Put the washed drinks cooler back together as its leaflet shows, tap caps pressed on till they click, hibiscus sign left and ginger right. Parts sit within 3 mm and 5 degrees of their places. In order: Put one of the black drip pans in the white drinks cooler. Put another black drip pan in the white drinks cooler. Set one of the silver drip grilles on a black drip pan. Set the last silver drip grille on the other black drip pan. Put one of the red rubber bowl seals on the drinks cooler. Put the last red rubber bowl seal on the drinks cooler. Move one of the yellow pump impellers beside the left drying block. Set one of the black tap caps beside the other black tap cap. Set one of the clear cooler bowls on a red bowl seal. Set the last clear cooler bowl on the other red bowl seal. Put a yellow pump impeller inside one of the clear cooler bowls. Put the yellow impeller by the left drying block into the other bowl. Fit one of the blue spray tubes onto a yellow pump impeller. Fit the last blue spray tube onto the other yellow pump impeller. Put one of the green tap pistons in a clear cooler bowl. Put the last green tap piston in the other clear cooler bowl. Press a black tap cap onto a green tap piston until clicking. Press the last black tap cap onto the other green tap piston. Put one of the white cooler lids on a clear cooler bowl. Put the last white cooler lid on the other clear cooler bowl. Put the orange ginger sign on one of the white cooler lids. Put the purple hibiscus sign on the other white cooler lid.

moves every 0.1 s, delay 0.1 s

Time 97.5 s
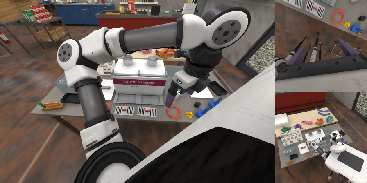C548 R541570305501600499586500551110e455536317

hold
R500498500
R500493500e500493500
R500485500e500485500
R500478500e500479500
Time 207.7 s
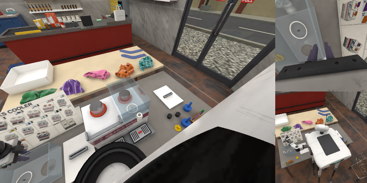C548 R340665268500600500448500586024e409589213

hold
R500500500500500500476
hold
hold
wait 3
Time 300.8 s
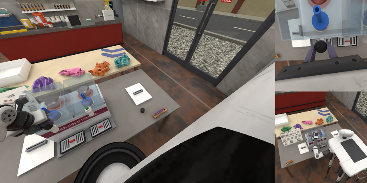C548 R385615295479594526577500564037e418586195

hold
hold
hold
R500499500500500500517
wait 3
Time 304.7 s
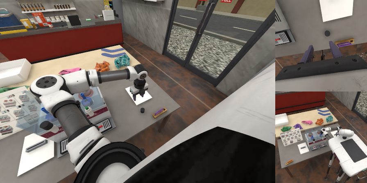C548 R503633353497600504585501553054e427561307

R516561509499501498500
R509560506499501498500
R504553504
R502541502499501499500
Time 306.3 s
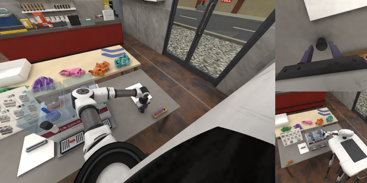C548 R511679355500600500586500552054e436587316

Re500500500
hold
hold
R500500500500500500460
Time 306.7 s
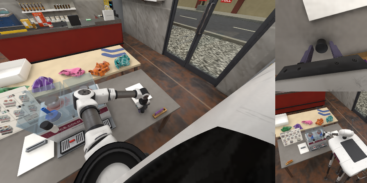C548 R511681356500600500586500552054e437588316

R500500500500500500460
R500500500500500500460
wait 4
R500500500500500500461
R500498500
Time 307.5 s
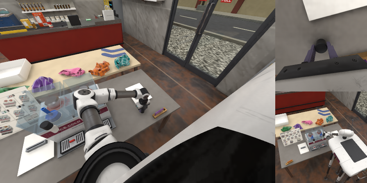C548 R511681356500600500586500552037e437588316

R500488499
R498475498
R492460493
R485450486
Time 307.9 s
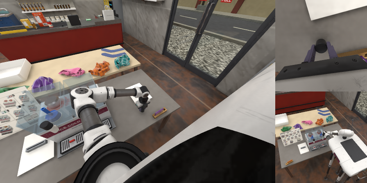C548 R510674355500600500586500552037e435585316

R475448477
R468451469
R462455464e464470455
R460457463e464473448
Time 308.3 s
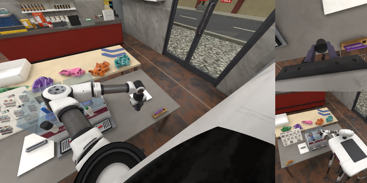C548 R500653345500600501586499552037e424571305

R458459465
R457458468
R455458471
R453457475
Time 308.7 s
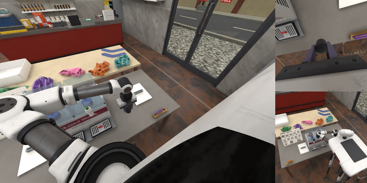C548 R480633329500600501586499552037e409557275

R451457480499499500500
R449457485
R447457490
R446457494
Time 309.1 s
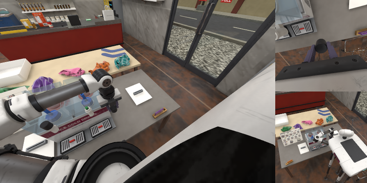C548 R462617323501600501585499552037e405552255

R446458498
R447460500
R452469500
R459480500
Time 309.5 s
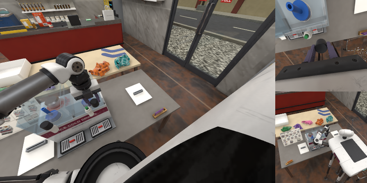C548 R440600321501600501585499552037e406549238

R468496500
R476510500500500501500
R486521500
R493524500
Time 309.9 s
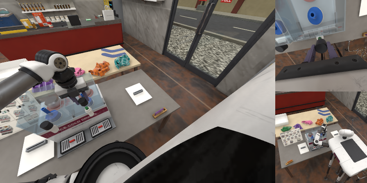C548 R427600321501600500585499552037e406551234

R498517500
hold
hold
R500500500
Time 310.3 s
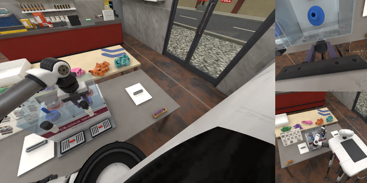C548 R426605321500600500585500552037e405554233

R500502500
R501509500
R501517499500501500500
R501517499
R500513499
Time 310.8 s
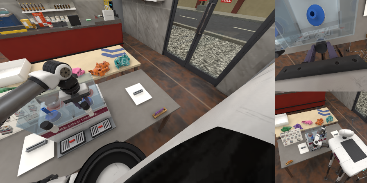C548 R427609321500600500586500552037e405556233

hold
R500502500
hold
hold
R500503500
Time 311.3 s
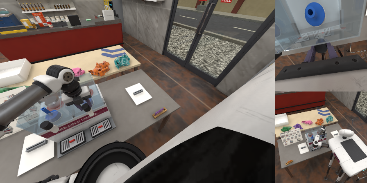C548 R427613321500600500586500551037e404558233

R500506500
R500507500
R500507500
hold
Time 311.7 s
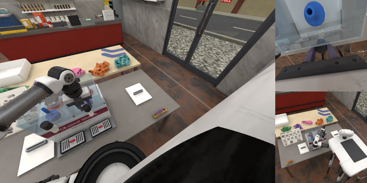C548 R427614321500600500586500551037e404559233

hold
R500502500
R500500500
R500499500
R500498500
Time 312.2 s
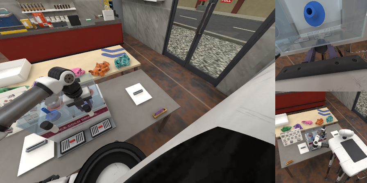C548 R427615321500600500586500552037e404559233

hold
hold
hold
R500499500500500500517
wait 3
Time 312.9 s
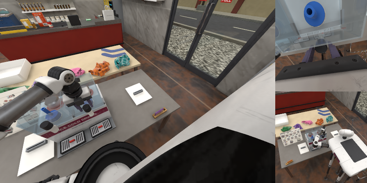C548 R427614321500600500586499552053e404559233

hold
R500500500
R500494500
R500484500
R501475500500499500500
